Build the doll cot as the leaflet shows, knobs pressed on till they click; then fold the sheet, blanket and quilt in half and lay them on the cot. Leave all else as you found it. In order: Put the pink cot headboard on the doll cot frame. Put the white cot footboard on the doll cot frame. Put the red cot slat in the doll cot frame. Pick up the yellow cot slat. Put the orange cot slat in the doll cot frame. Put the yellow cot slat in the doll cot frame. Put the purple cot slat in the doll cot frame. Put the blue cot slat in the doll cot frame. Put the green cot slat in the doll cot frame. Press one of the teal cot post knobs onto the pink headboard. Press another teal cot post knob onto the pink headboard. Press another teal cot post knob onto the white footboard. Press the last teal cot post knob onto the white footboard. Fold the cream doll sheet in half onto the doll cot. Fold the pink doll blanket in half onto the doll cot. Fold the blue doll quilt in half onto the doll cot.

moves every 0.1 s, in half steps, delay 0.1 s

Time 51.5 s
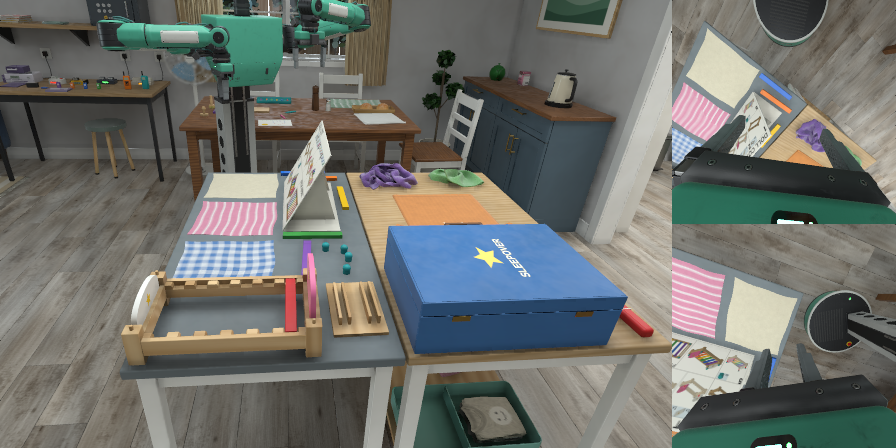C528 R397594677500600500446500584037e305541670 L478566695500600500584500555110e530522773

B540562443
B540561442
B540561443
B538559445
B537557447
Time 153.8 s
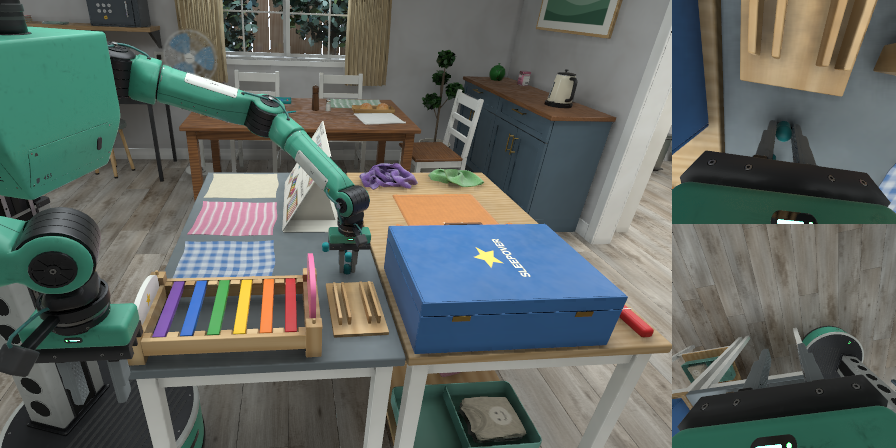C528 R434619346500600500401500489040e346550317 L517674502500600501401500490022e453580559

L498468501
L499450503
L498436501
L501418497
L499408494
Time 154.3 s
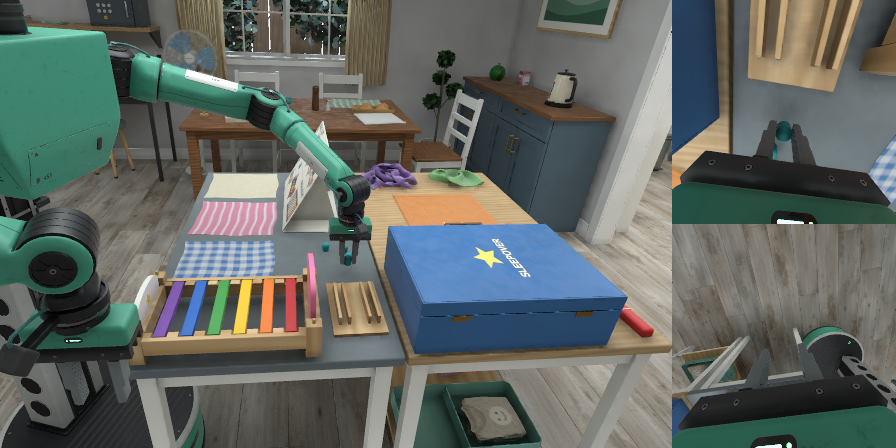C528 R434619346500600500401500489040e346550317 L517665502500600500401500490022e454575562

L497406479
L495410464
L494416450
L492420444
L492426440
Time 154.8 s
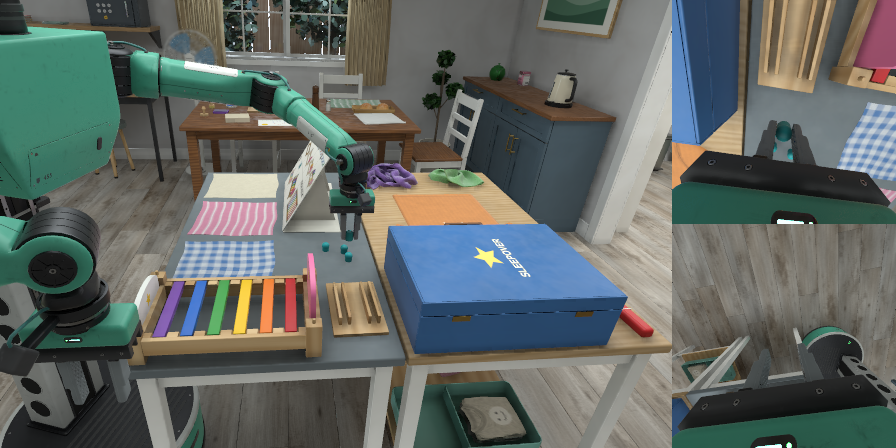C528 R434619346500600500401500489040e346550317 L516642494500600500401500490022e456564563

L489434434
L484460423
L484482414
L483496405
L484498403
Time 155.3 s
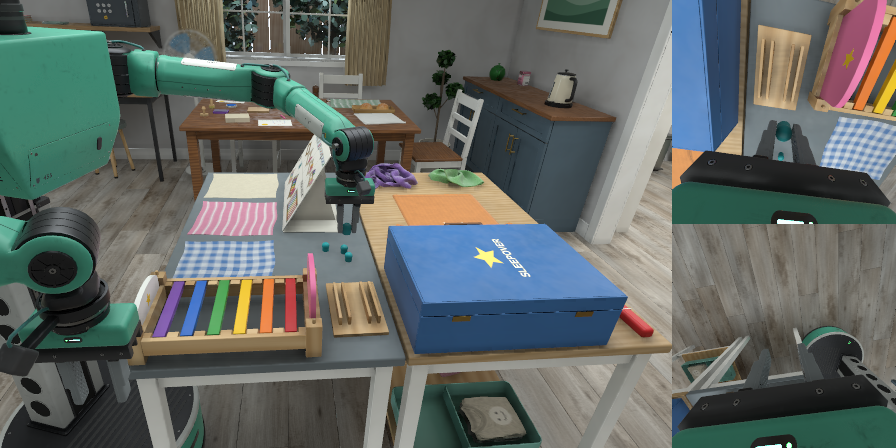C528 R434619346500600500401500489040e346550317 L513629475499600501401499490022e459559550

L481498402
L480498405
L481498406
L480498405
L480498405
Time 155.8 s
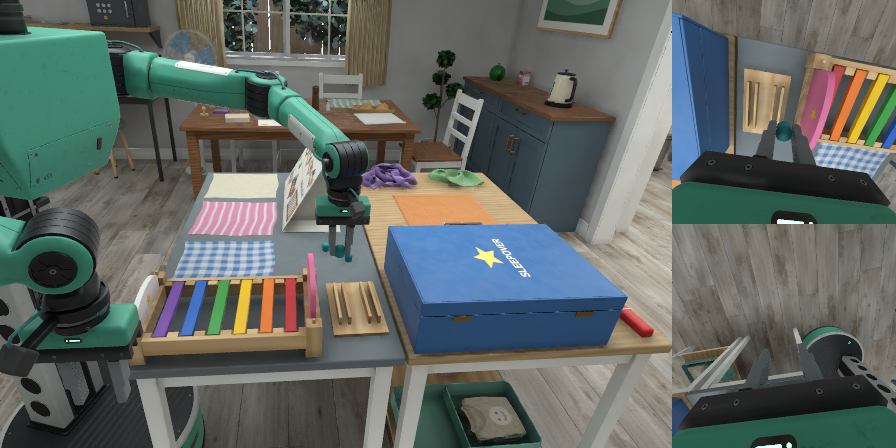C528 R434619346500600500401500489040e346550317 L508628449499600501401499490022e459560527

L479502406
L476510417
L470522434
L465542465
L462558490
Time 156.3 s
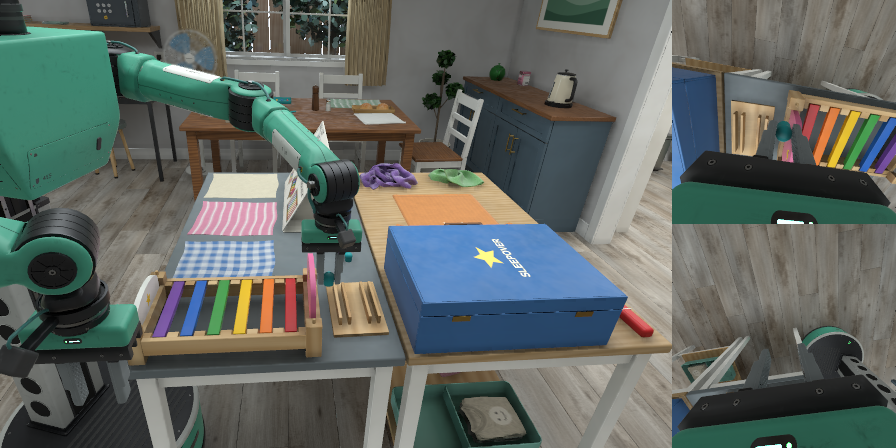C528 R434619346500600500401500489040e346550317 L502631425499600501401499490022e453562504

L472560503
L481552504
L489542502
L494530501
L498514504
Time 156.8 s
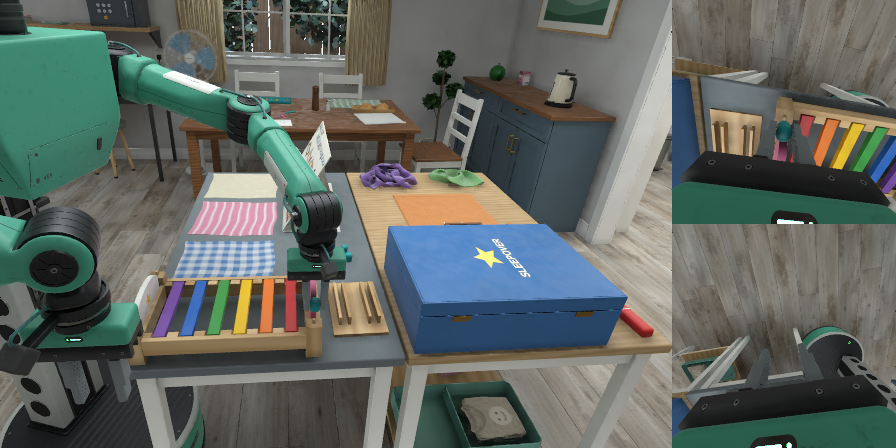C528 R434619346500600500401500489040e346550317 L496645424499600501401500490022e451570504

hold
hold
hold
L498498501
hold
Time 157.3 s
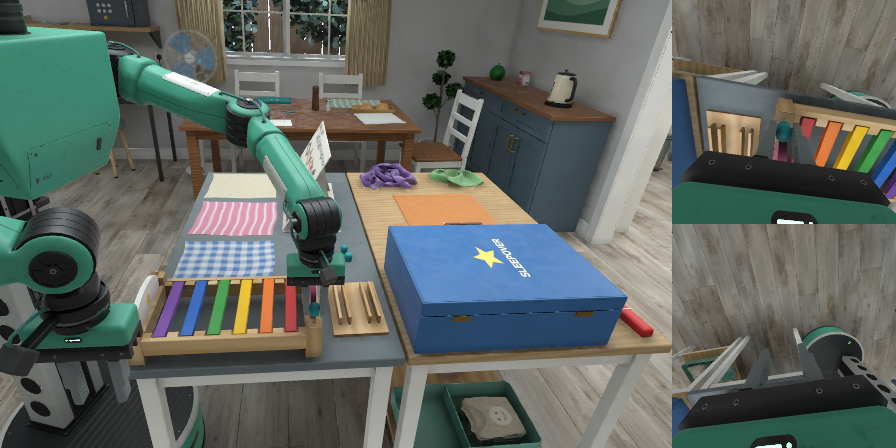C528 R434619346500600500401500489040e346550317 L496648424500600500401500490022e451571504

L497498502
hold
hold
hold
L497500502
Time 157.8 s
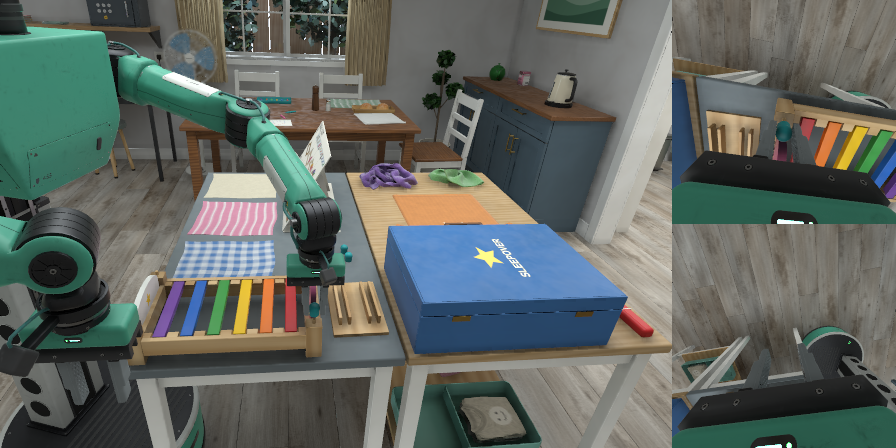C528 R434619346500600500401500489040e346550317 L496648424500600500401500490022e451571504

L497504499
L497508499
L497508502
L498508504
L498508504
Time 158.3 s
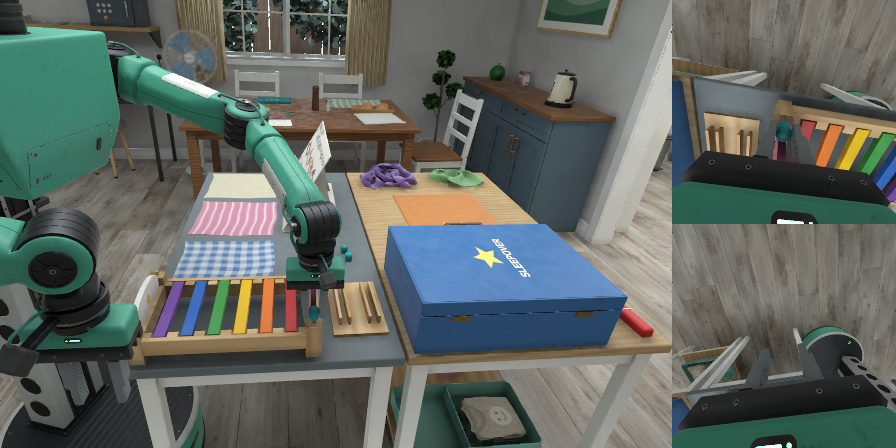C528 R434619346500600500401500489040e346550317 L496650423500600501401500490022e450572503

L498508504
L498508504
L498508504
L497508502
L497506502
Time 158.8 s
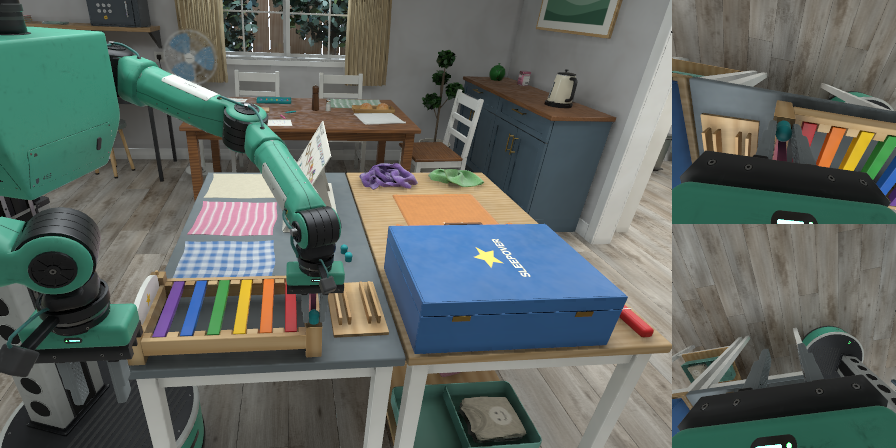C528 R434619346500600500401500489040e346550317 L496652424500600500401500490022e450574502

L497506502
L498498504
hold
L498498504
hold
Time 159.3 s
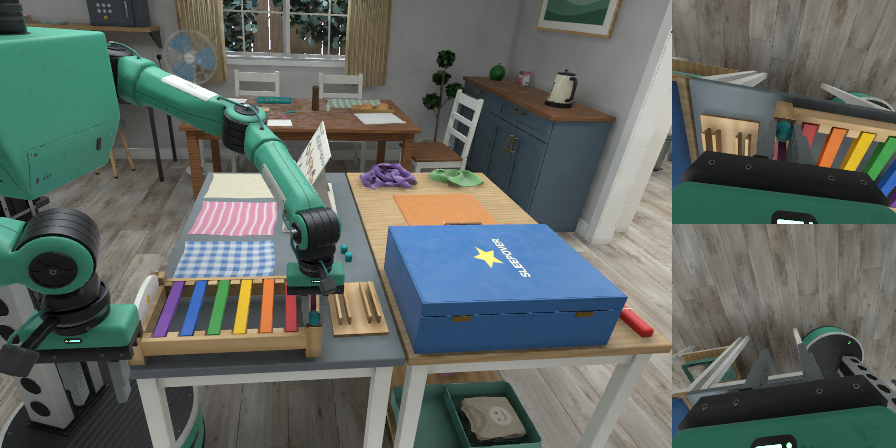C528 R434619346500600500401500489040e346550317 L496653424500600500401500490022e450574502

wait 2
L498500504
L498506504
L498510504
L498514504
hold
L498516504
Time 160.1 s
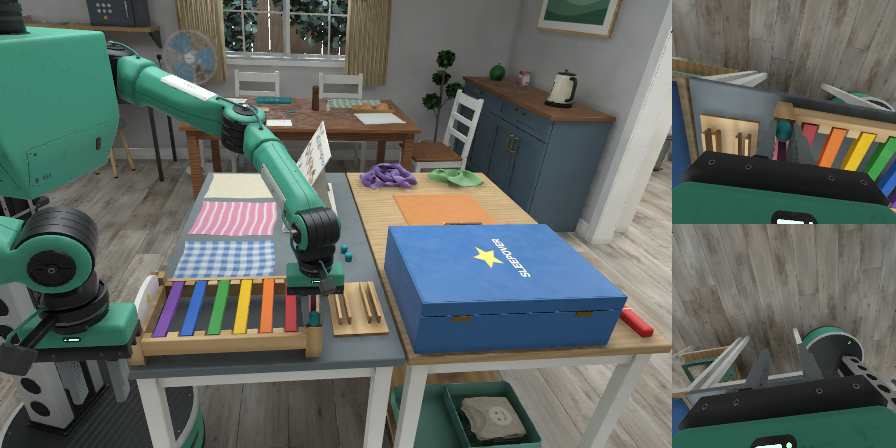C528 R433619346500600500401500489040e346550317 L496653424500600500401500490022e449574501

hold
hold
L496516505
hold
hold
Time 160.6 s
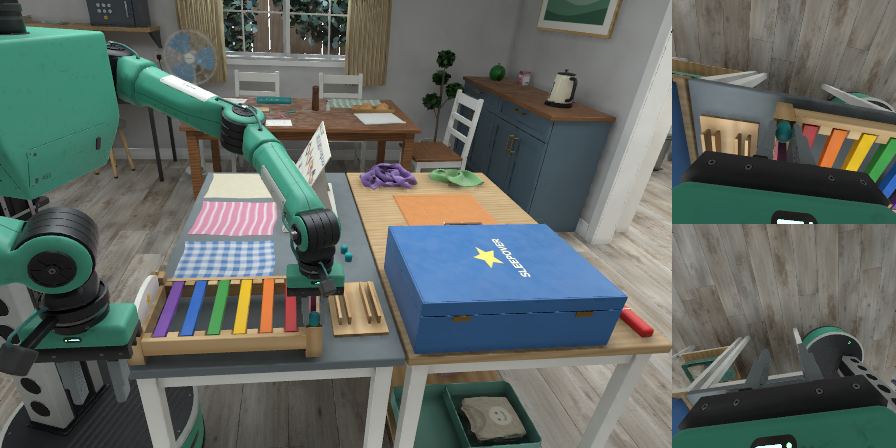C528 R434619346500600500401500489040e346550317 L496654423500600500401500490023e449574501

hold
L496510505
L496508505
L496504505
L496502505
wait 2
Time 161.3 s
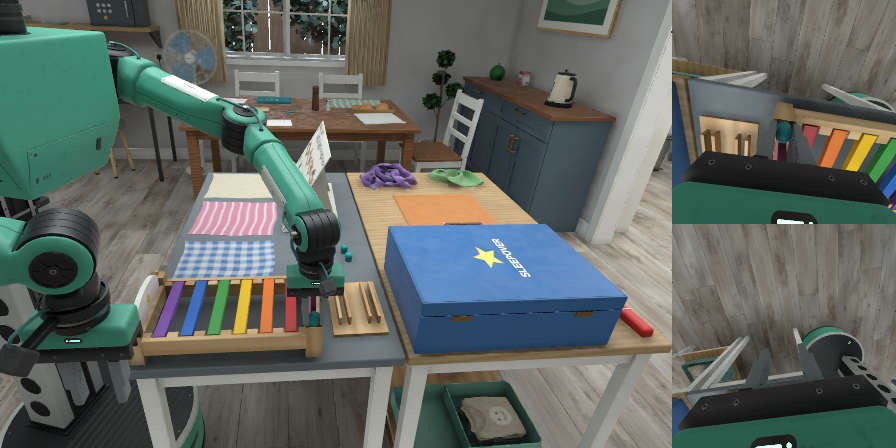C528 R434619346500600500401500489040e346550317 L496654423500600500401500490022e449574501

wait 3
L496498505
L496496505
L496494505
hold
hold
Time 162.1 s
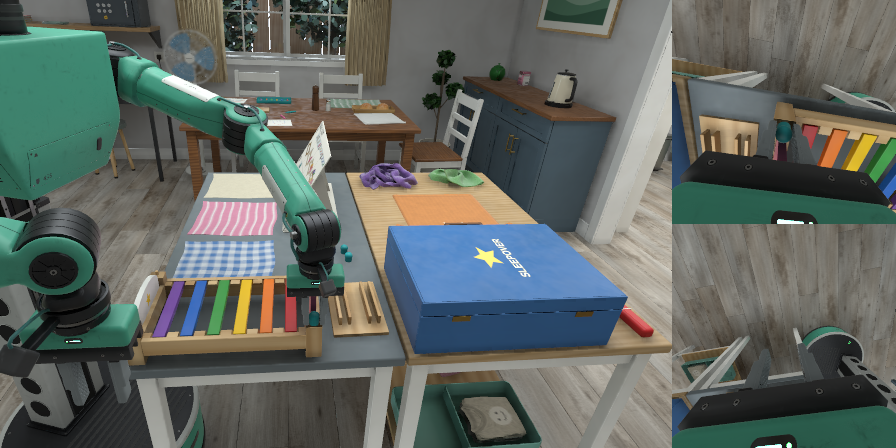C528 R434619346500600500401500489040e346550317 L496654423500600500401500490022e450574502

hold
hold
L498496504500500500500
hold
hold
hold
L498498504
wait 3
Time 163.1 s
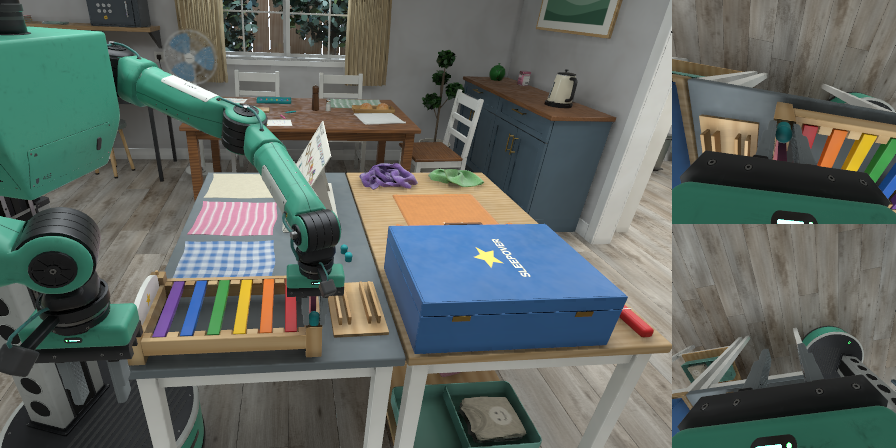C528 R434619346500600500401500489040e346550317 L496654423500600500401500490022e449574502

L498498504500500500514
hold
hold
hold
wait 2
L497482502
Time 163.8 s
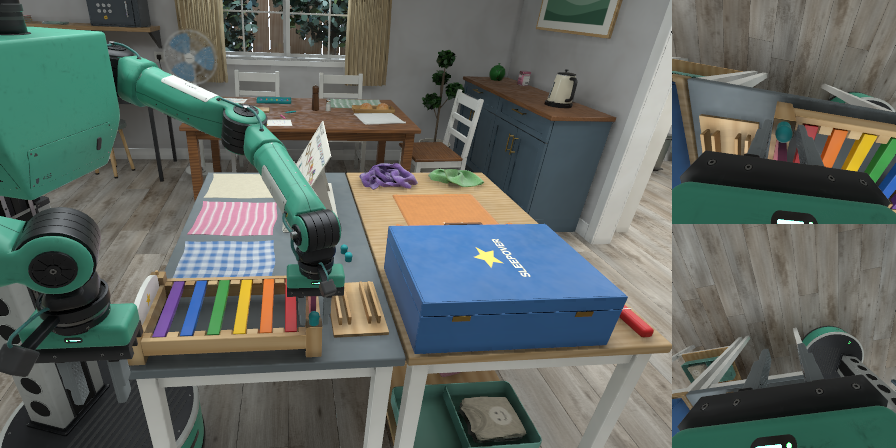C528 R434619346500600500401500489040e346550317 L496654424500600500401500490036e449574502

L497464502
L498444504
L498432504
L499418505
L501408506
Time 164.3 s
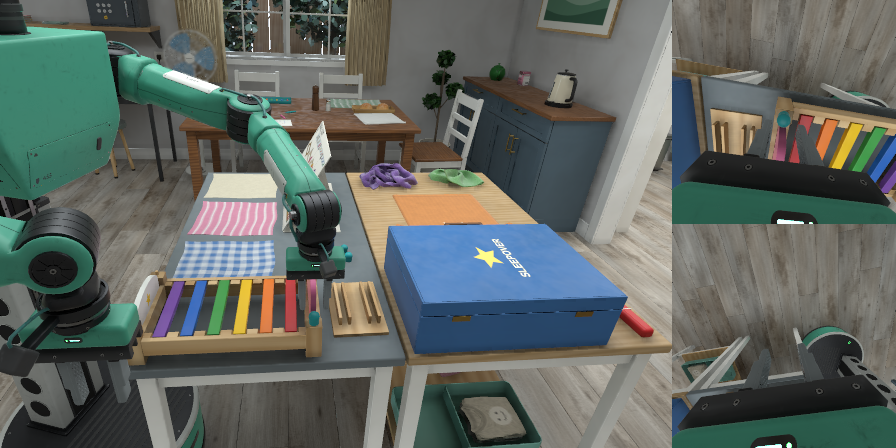C528 R434619346500600500401500489040e346550317 L496642424500600500401500490036e452569505

L521424523
L539448542
L557474559
L565486570
L556496578
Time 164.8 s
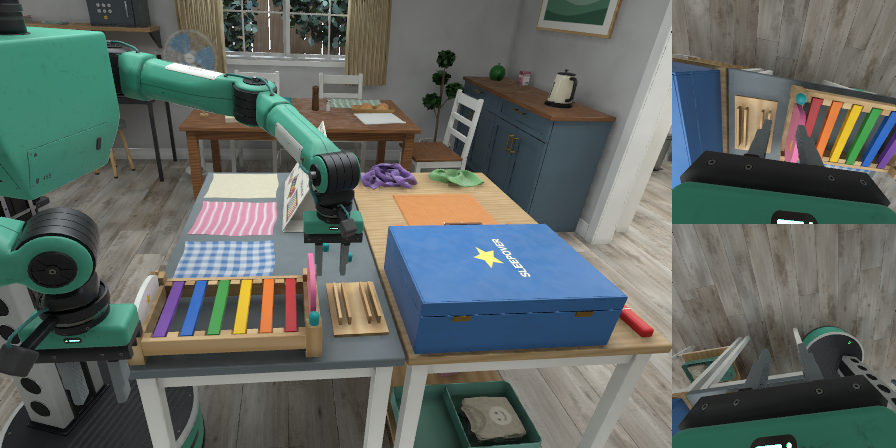C528 R434619346500600500401500489040e346550317 L506627433500600500401500490036e455560511

L541498585
L521502594499500498500
L507506601
L498508606
L497508604
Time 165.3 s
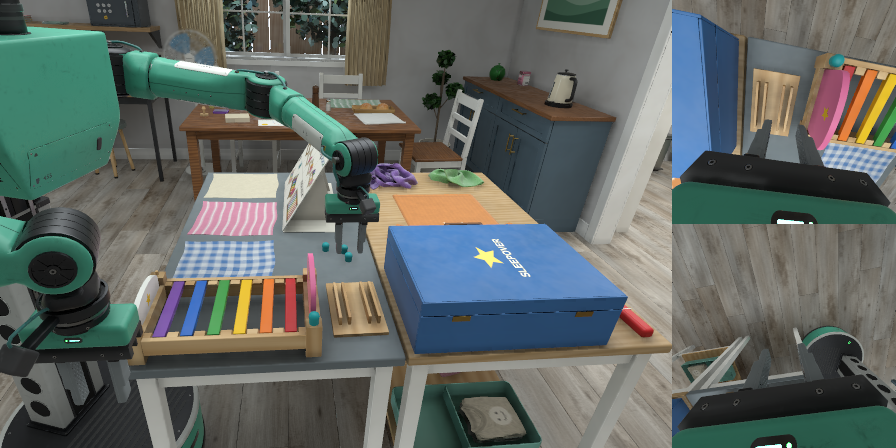C528 R434619346500600500401500489040e346550317 L514628456501600500401501490036e459560529

L497508604
L497510604
L497508604
L497508604
L499508603
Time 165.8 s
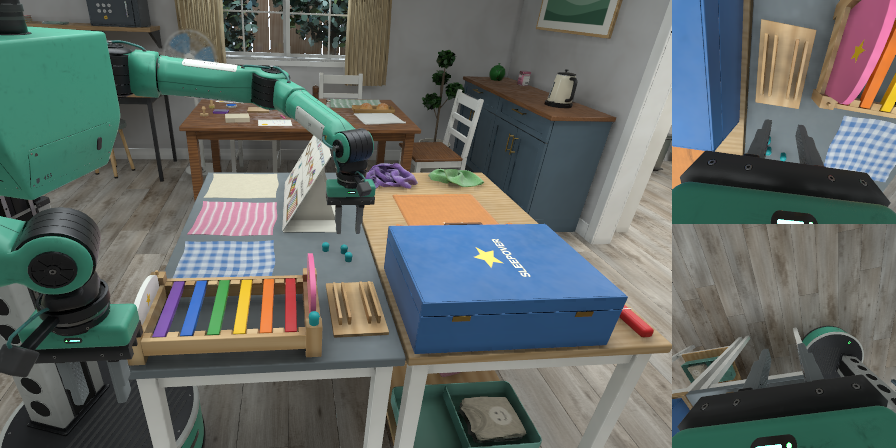C528 R434619346500600500401500489040e346550317 L514631483501600500401501490036e458560555

L499510603
L500518598
L503532591
L507552582
L509566569
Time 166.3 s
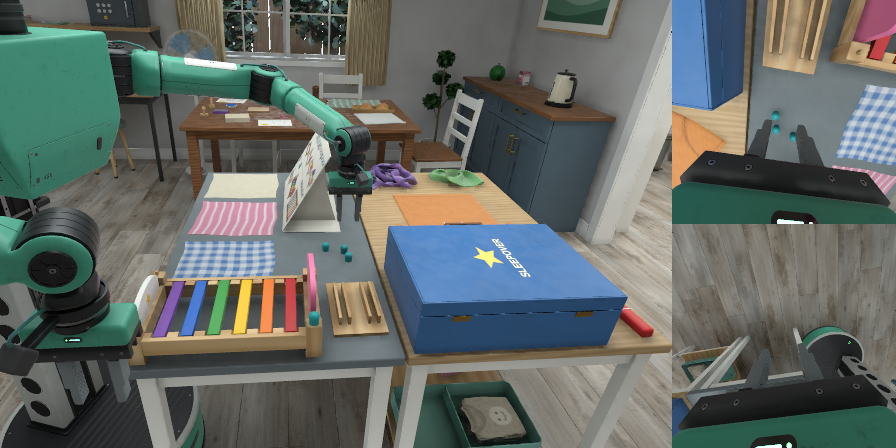C528 R434619346500600500401500489040e346550317 L516637508501600500401500490036e452561574

L507574551
L505574536
L502568520
L500556507
L498544501
